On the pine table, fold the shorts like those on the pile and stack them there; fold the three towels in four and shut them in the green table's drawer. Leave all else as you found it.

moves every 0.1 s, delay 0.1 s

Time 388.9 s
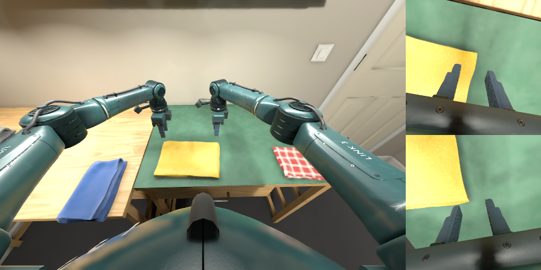C545 R516618372501600493500507600039e553552312 L455616369499600493500507600041e418552308 E500545

hold
R504498492500503500500 L502499499500503500500
R508496483501508500500 L504498499500507499500
R512494475501512500500e546495498 L508496498501511499500
R514494468501514500503e549494494 L510495497501515500500
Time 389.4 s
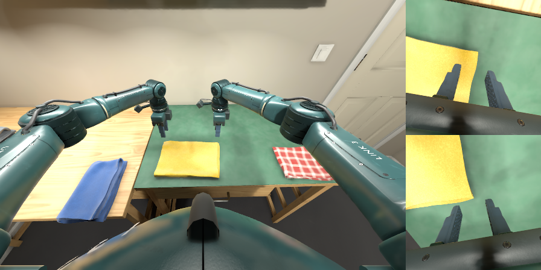C545 R518617366500600494508506599039e567551311 L456615368500600493508507599041e418552307 E500545

R514494464501516500500e547495491 L511495496501516500500
R513495465501516500500 L513496495501515499500
R511495467501516500500 L514497494501516499500e501496501
R510496468500516500500 L515497494501516499503e501494501
R509497469500516500500 L517498494501515499500
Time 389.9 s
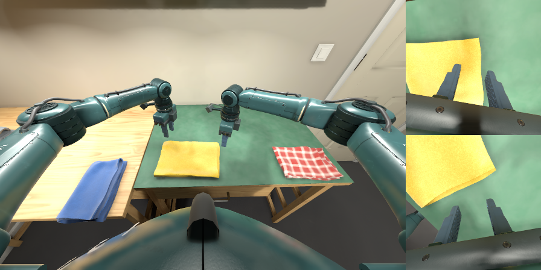C545 R525613348499600497537503593042e588550306 L463613366499600496537504593041e419550308 E500545

R508498470501516499500 L517499493501515499500
R506498471501516499500 L518498493501516499500
R504499472500516500500 L518499493501516499500
R503499474500516500500 L519500492501515499500
R502500476501515500500 L520500492501515500500
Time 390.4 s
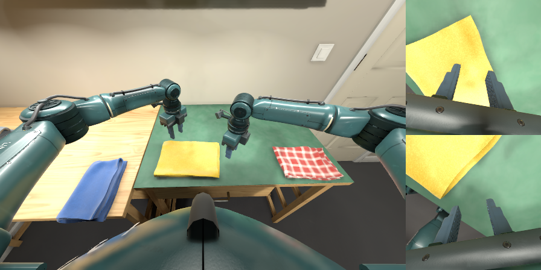C545 R529612332499600499564501577042e598550300 L473612362500600499564501577044e421550309 E500545

R500501476500515501500 L521501491500516501500
R498502477499516502503 L521501490499516502500
R497502478499516502500 L522502490499515502500
R495503478498515503500e505501496 L524503489499515502500
R494505478498515503500e504504496 L526504488499516502500
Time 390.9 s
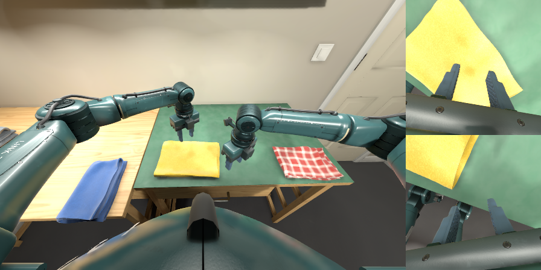C545 R528613319497600500584503555045e602551297 L485613356497600499583503555044e429550311 E500545

R494505479499516502500e502506497 L527505487499515502503
R492506480499516502500 L529506486499515502500
R490507481499515503500 L530506486499516502500
R489508482499515503500 L531507486499516503500
R489509483498516502500 L532508485499515503500
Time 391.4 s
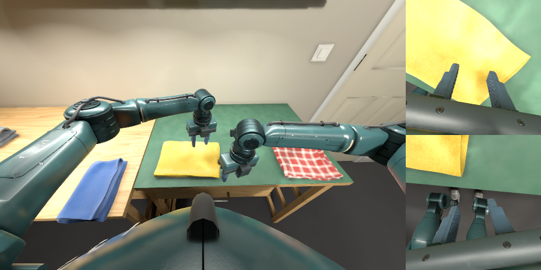C545 R524616308492600500596508527045e602556296 L501616348492600499596508527047e443552312 E500545

R487510484499516502500 L533508484499515502500e531500499
R486510485499514502500 L532508485499515502500
R489507489499511502500 L525506489499511501500
R493505494500507502500 L516504493500507501500
R496503497500503501500 L507502497
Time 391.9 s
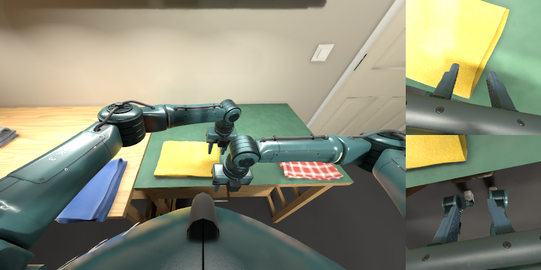C545 R518621300488599500599512502045e599562297 L517620341488599499599512502047e457553310 E500545

L502501498
hold
L500500500
hold
hold
B505501500
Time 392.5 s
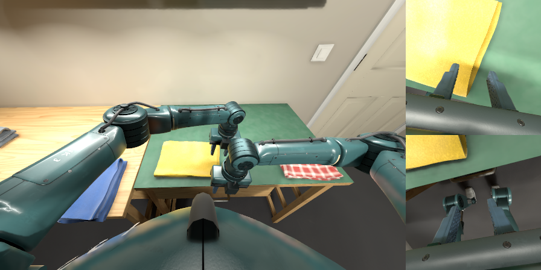C545 R517621300488599500599512500045e599562297 L518620340487599500599513501047e457553310 E500545

B517502500
B532504499
L500502502499500500500 B543505499
B545506499
L500500500 B539505499
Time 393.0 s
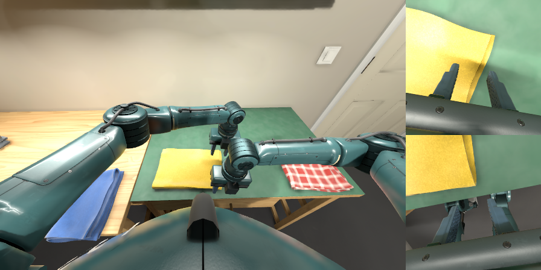C546 R517621299488599500599512500045e599562296 L518621340487599500599513500047e457553310 E500545

B526503500
R500499499 B510501500
hold
hold
hold
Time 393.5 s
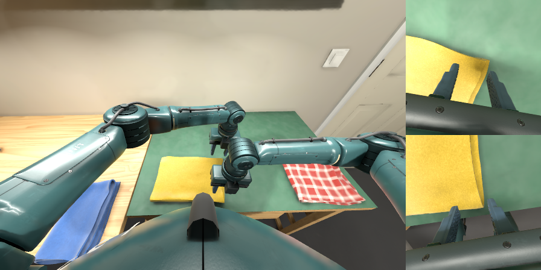C545 R517621300488599500599512500045e599562297 L518620340487599500599513500047e457553310 E500545

hold
hold
hold
R500503500 L501503500
R499506499 L501506499
R498510499 L502510498
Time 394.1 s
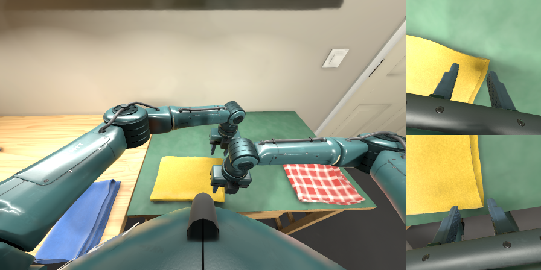C545 R517622300488599500599512500045e599563296 L519621340487599500599513500047e458554310 E500545

R498512499 L502512499
R499514499500500499500 L502513499500500499500
R499514498 L502513499
R498513498 L502513498
R498512499 L502512498
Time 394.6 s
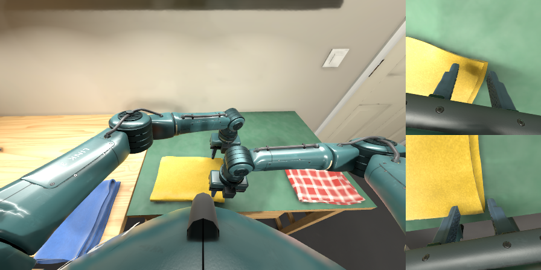C545 R516629299489599500599511500045e597567296 L520628339488599499599512501047e460558308 E500545

R499509499 L502509499
R499506499 L501506500
hold
R500501500 L500501500
L500500500501500499500
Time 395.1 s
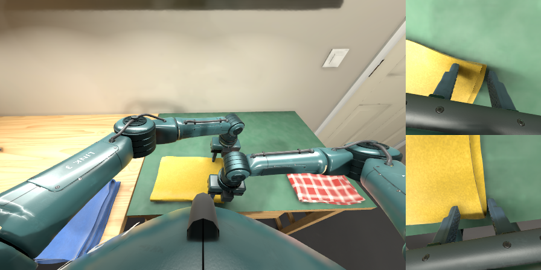C545 R515633298488599500599512500045e596569296 L520632339488599499599512501047e460560308 E500545

hold
L500500500500500500500
hold
hold
hold
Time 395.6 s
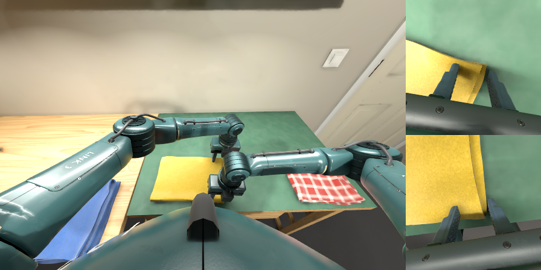C545 R515633298488599500599512500046e596569296 L520632339489599500599511501047e460560308 E500545

R500501500 L500501500
R500502500 L500503500
L499504500
R500502501 L499504500
L499504500
hold
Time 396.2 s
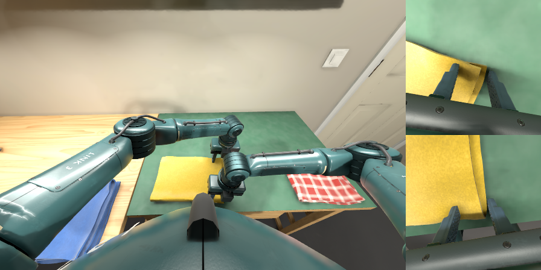C545 R515633298488599500599512500046e596569296 L520633339489599500599511501046e460560308 E500545

R500502500 L499504500
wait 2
R500502501499500500490 L499504500500500501494
R500502501499500501490 L499503500500500502500
R499501500500500503490 L498503500500500504491
R498502500500500503500 L498503500500500504500
R498502500500500503490 L498503500500500503490
